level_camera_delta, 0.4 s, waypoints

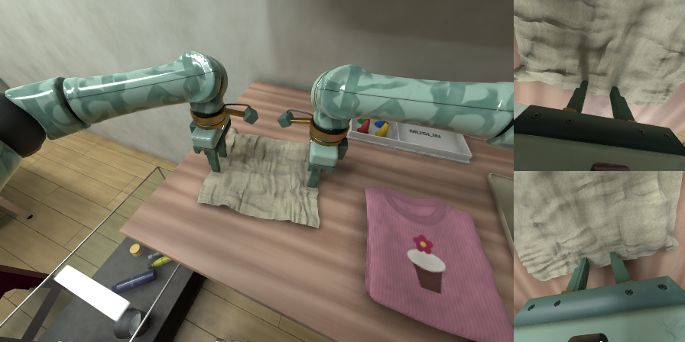R 134 379 303, 0 100 -1, 22 1 98, 38. L -96 378 350, 0 100 0, -21 0 -98, 41. Base. Head 8 50. Camera 396, 0 77 64, 100 0 0

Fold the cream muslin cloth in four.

R501508500501502500500 L500509501500502500496 B500500500 E499500
